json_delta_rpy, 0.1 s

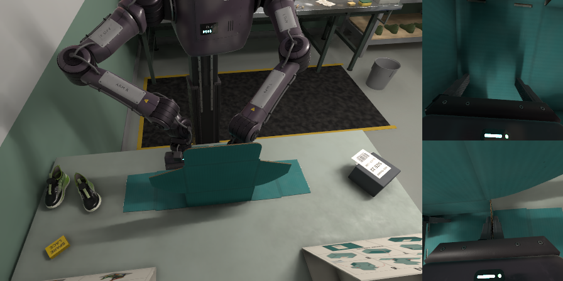R 511 -234 90, 48 -8 -87, -17 -99 0, 3. L 497 -72 16, -3 -15 -99, -98 19 0, 104. Base. Camera 974 -271 839, -63 18 -75, 28 96 -1

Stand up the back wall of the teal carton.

{"right": {"position": {"x": -1.0, "y": 0.2, "z": -0.1}, "rotation": {"roll": 0.1, "pitch": -0.3, "yaw": 0.1}, "grip": 0.04}, "left": {"grip": 0.95}}
